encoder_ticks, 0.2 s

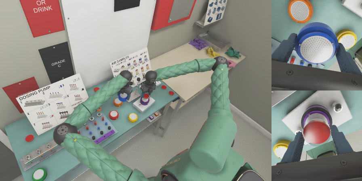R joints 115 55 -118 122 -83 77 78, 651 -257 128, 0 0 -100, -26 -97 0, 53. L joints 89 22 -83 102 90 -96 11, 723 -76 165, 0 0 -100, -93 -37 0, 75. Torso joints 630. Base. Camera 130 460 1152, 44 -49 -75, -64 -76 12
3351,2679,708,3438,1108,2919,2931,53,3063,2296,1099,3204,3070,955,2177,75,630,0,0,2048

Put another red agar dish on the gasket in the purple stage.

3340,2677,705,3437,1097,2911,2934,48,3063,2296,1099,3205,3071,955,2177,68,630,0,0,2048
